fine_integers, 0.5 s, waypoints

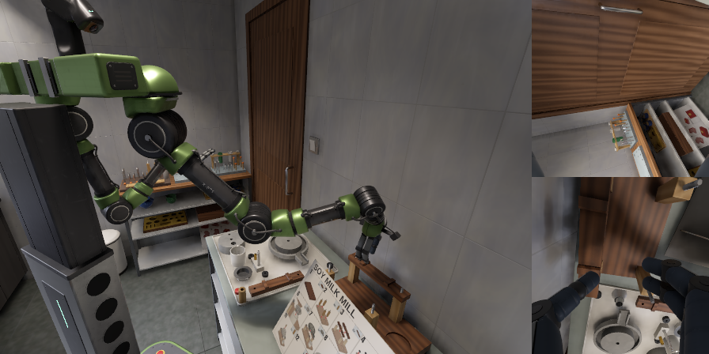R 407 -774 245, -1 2 -100, -93 36 2, 45, tips 0 -31 145, 12 31 146, -12 31 146. L 599 58 371, 90 -28 -33, -30 14 -94, 126, tips 0 103 127, 12 -102 129, -12 -102 129. Base. Camera -381 -786 805, 83 43 -36, 46 -89 -1
40668,-77365,24521,17787,-25889,-361,4528,0,-3139,14497,1151,3102,14626,-1152,3097,14621,59860,5794,37126,-12128,17248,-11912,12610,0,10283,12692,1152,-10212,12882,-1151,-10212,12882,0,0,0

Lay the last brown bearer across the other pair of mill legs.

38677,-60241,19565,25022,-19015,-202,4751,0,-3270,14514,1152,3219,14639,-1151,3214,14634,59875,5750,37134,-12134,17249,-11925,12610,0,10283,12713,1152,-10237,12860,-1152,-10237,12860,-7,-7,-5
